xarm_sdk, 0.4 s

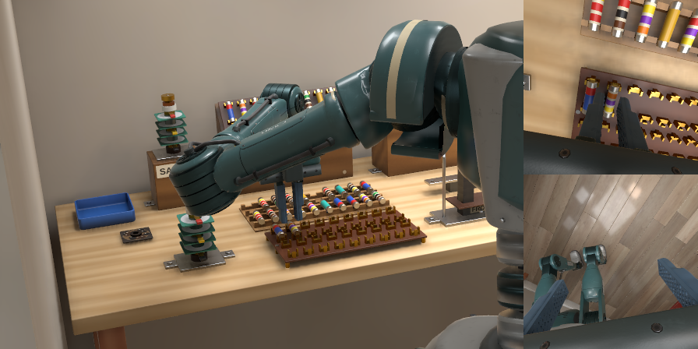R 306 -295 289, 0 0 -100, 0 -100 0, 110. L 243 524 52, 1 -1 -100, 70 -71 1, 17. Base. Camera -1017 -179 648, 81 48 -34, 49 -87 -7
right.set_servo_cartesian([305.6, -294.7, 288.6, -179.9, 0.0, 0.0])
right.set_gripper_position(850)
left.set_servo_cartesian([243.5, 524.5, 52.1, 179.3, 0.2, 44.8])
left.set_gripper_position(131)
base.move(0.0, 0.0, 0.0)

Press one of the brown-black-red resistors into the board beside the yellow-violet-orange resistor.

right.set_servo_cartesian([306.0, -294.4, 288.6, -180.0, 0.0, 0.0])
left.set_servo_cartesian([297.9, 589.7, 51.7, 179.3, 0.3, 44.6])
